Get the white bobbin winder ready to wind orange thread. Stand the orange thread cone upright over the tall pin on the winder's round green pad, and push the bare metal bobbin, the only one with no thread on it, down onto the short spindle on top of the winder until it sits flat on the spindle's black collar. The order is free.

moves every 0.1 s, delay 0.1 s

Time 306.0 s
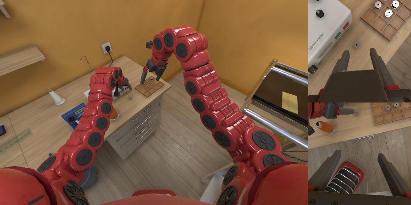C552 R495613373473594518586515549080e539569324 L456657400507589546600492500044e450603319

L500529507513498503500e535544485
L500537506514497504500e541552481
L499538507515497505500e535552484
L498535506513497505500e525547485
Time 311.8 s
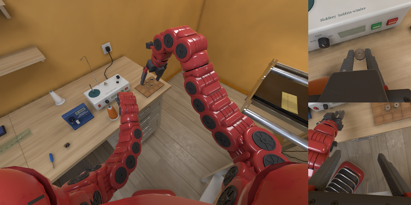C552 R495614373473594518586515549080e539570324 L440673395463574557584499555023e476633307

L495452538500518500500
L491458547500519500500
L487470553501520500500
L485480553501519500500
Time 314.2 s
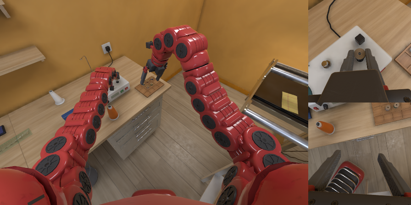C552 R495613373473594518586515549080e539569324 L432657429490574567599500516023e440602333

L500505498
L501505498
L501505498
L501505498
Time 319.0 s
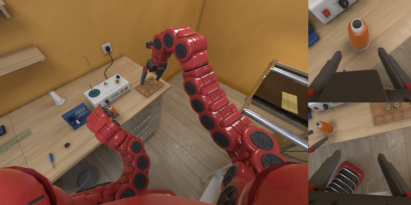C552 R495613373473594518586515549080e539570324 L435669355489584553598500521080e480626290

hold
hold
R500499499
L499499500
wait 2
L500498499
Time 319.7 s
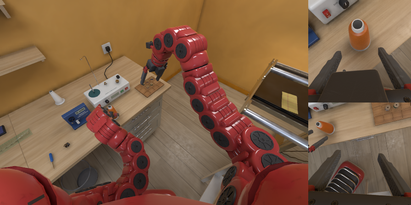C552 R495613373473594518586515549080e539570324 L434669355489584553598500521080e480626291

hold
hold
L499504507
L498509516
L496513525
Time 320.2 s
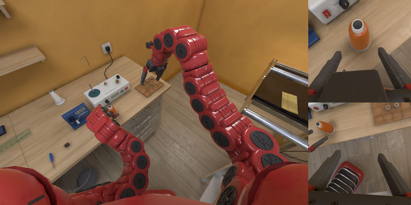C552 R495613373473594518586515549080e539570325 L434670356489584553598500521080e479626292

L495514528e483512513
L494514525e481514512
L495512521
L497509515
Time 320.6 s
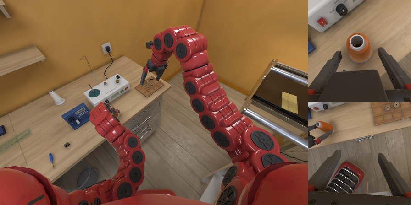C552 R495613373473594518586515549080e539570324 L432675366489584552598500521080e473630296

L497506511
hold
hold
hold
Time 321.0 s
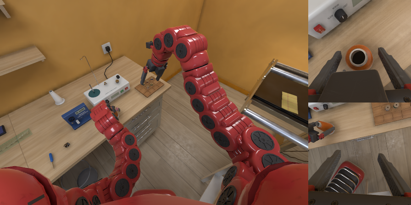C552 R495613373473594518586515549080e539570324 L431678370489584553598500521080e471631297

hold
L500499499500500500460
L500499499500500500460
L500499499500500500460
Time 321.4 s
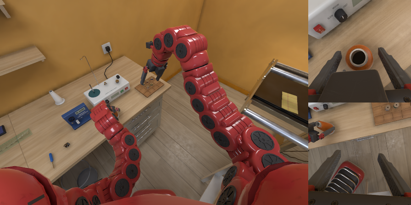C552 R495613373473594518586515549080e539570324 L431678370489584553598500521071e471631297

L500499499500500500460
L500499499500500500460
L500499499500500500490
L500497499500500500490
L501489499500500500490
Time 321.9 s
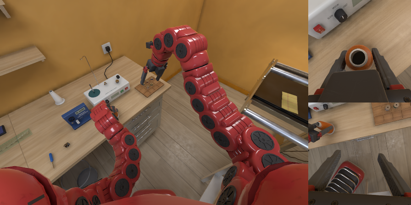C552 R495613373473594518586515549080e539570324 L431678370489584553598500521052e471631297

L500477500
L496461504500499500500
L490450510500498500500
L482443519500496500500
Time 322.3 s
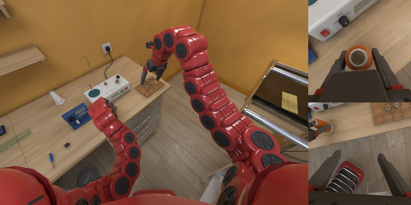C552 R495613373473594518586515549080e539570324 L430667371488584553597500522052e470625301

L476442525500495500500
L471443529500495500500
L468446531501495500500
L465449531501495500500
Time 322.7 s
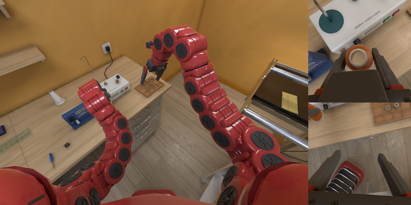C552 R495613373473594518586515549080e539570324 L421647381485585551596500528052e459613313

L463452533502495500500
L459456534502496500500
L457464535502496500500
L459477533502497500500
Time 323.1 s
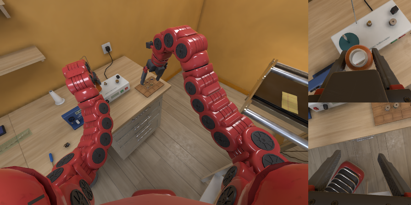C552 R495613373473594518586515549080e539570324 L407633393481585549594501534052e439599321

L464489529502498499500
L473497523
L481500516502499499500
L492500508
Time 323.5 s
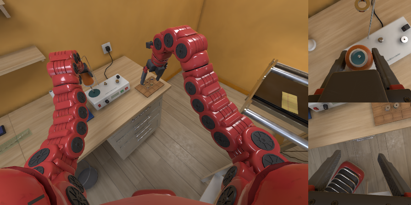C552 R495613373473594518586515549080e539570324 L395631402480585549593501537052e423590324

L498498503
hold
hold
hold
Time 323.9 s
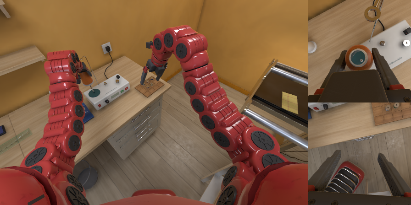C552 R495613373473594518586515549080e539570324 L394631403480584550593500537052e422590324

hold
hold
L502498499
L503498499
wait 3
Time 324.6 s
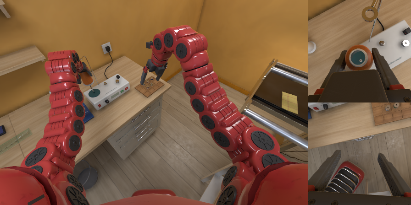C552 R496613373473594518586515549080e539570324 L395631404480584550593500537052e422590324

L501507498
L501516497
L501528497
L500533498
L501536498
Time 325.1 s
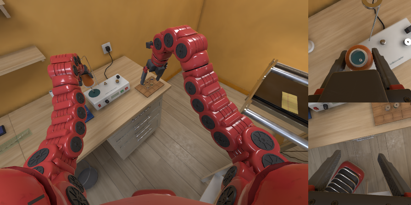C552 R495613373473594518586515549080e539570324 L395638403480584550593500537052e423596323

L501533498
L501527499
L501522499
L501518498
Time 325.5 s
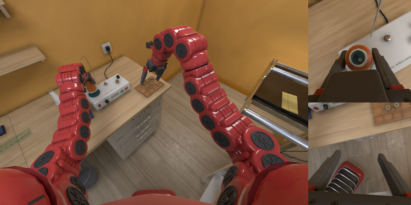C552 R495613373473594518586515549080e539570324 L395650403480584550593500537052e424603322

L501513498e498505498
L501508499
L501504499
hold
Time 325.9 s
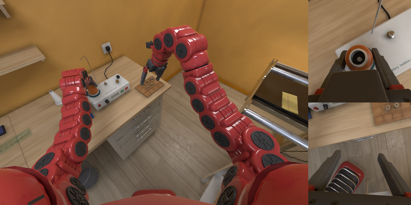C552 R496613373473594518586515549080e539570324 L395655404480584550593500537052e424605322

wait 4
L500499498
hold
hold
L500499498500500500520
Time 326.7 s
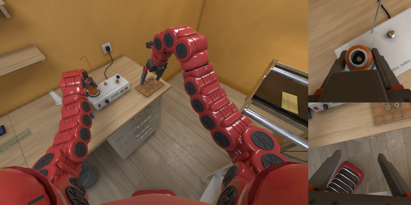C552 R495613373473594518586515549080e539570324 L395656403480584550593500537052e424605322

hold
hold
L500499499
hold
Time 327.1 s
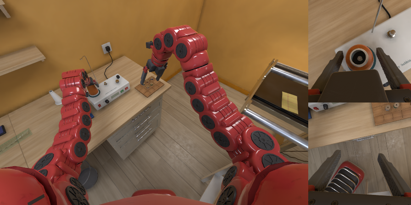C552 R495613373473594518586515549080e539570324 L395656403480584550593500537072e424606321

hold
L503496496500500500508
L505491490
L509486481
L511483471
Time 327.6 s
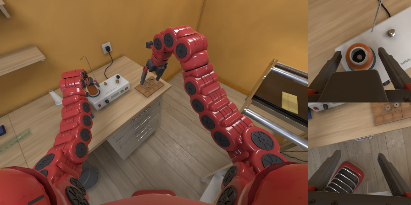C552 R496613373473594518586515549080e539570324 L395654401480584550593500537080e427607320

L515483462501501500500
L515481457
L516480459501500501500
L515483464
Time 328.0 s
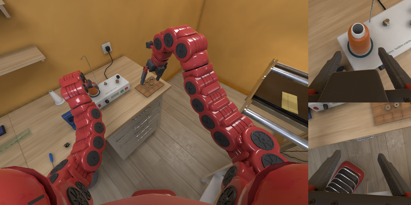C552 R495613373473594518586515549080e539570324 L400648388481583552593499536080e441612315

Re500500502 L513486472498499500500e525492496
L510489479497500500500e518488498
L507492486497500500500
hold
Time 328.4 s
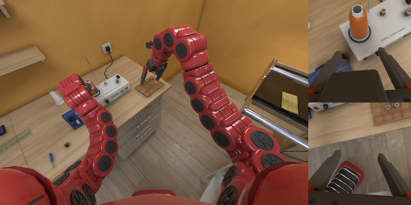C552 R495613373473594518586515549080e539570324 L404644379481583552593499537080e449610313

hold
hold
hold
hold
